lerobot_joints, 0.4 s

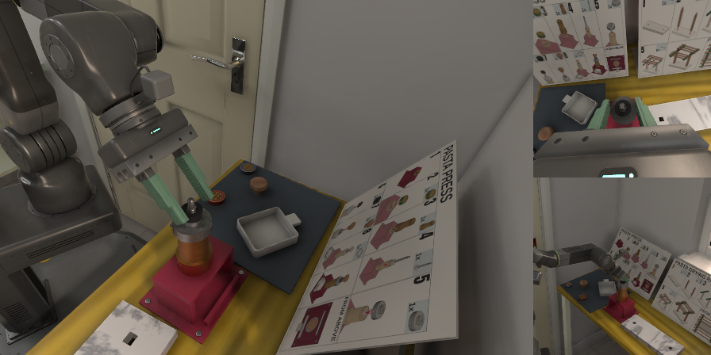R joints 67 13 87 0 40 0, 211 -522 218, 25 -60 -76, -92 -39 0, 44. Torso joints 266. Base. Camera 88 -800 515, 53 57 -63, 79 -61 11
{"j1.pos": 67.0, "j2.pos": 12.8, "j3.pos": 86.5, "j4.pos": -0.1, "j5.pos": 40.2, "j6.pos": 0.1, "grip.pos": 40, "t1.pos": 265.9, "forward.pos": 0.0, "left.pos": 0.0, "turn_left.pos": 0.0}

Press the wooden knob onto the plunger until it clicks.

{"j1.pos": 64.3, "j2.pos": 10.7, "j3.pos": 81.5, "j4.pos": 0.2, "j5.pos": 47.5, "j6.pos": -0.3, "grip.pos": 61, "t1.pos": 265.8, "forward.pos": 0.0, "left.pos": -0.2, "turn_left.pos": 0.0}
